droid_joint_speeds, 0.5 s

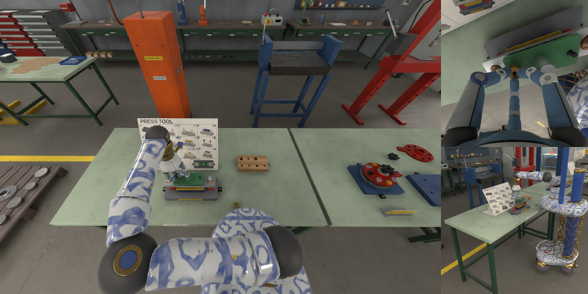R joints -102 71 -92 101 70 88 140, 354 355 1007, 0 0 -100, -76 -65 0, 13, tips 0 -15 147, 11 9 146, -13 7 146. Torso joints 583. Base. Head 0 50. Camera 17 151 1604, 65 0 -76, 0 -100 0

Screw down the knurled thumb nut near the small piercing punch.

[-0.01, -0.19, 0.13, 0.00, -0.17, -0.16, -1.64, 0.90, 0.000, 0.000, 0.000, -0.005, -0.008, -0.002, 0.008, -0.005, -0.003, 0.002, 0.000, 0.000, 0.000, 0.00, 0.00]
